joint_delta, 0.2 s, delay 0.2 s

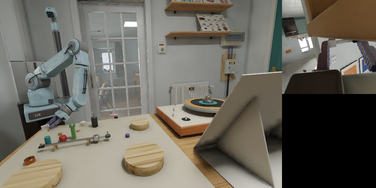R joints -36 57 -13 130 -84 58 -14, 407 -15 23, 9 -88 -47, 99 11 -1, 48. Torso joints 591. Base. Camera 1241 -77 287, -73 65 -19, 67 74 -5

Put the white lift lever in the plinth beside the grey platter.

R496458493516505510473490 B500500500
